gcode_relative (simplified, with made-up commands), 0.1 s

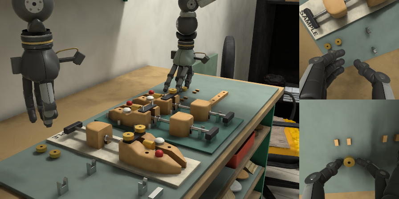R 600 -309 929, 0 0 -100, 0 100 0, 31, tips 0 -25 145, 23 102 129, 0 23 146, -23 102 129. L 597 350 1039, 0 0 -100, -88 47 0, 20, tips 0 19 145, 23 -18 147, 0 -18 147, -23 -18 147. Base. Camera 52 790 1320, 51 -79 -34, -84 -54 1

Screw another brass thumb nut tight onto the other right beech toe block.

T1 G91 G1 X0.0 Y0.0 Z0.0 A0.0 B0.0 C0.0 S24.2
T1 M100 (thumb) 0.0 1.3 0.0
T1 M100 (middle) 0.0 -1.3 0.0
T2 G91 G1 X0.0 Y0.0 Z0.0 A0.0 B0.0 C0.0 S19.4
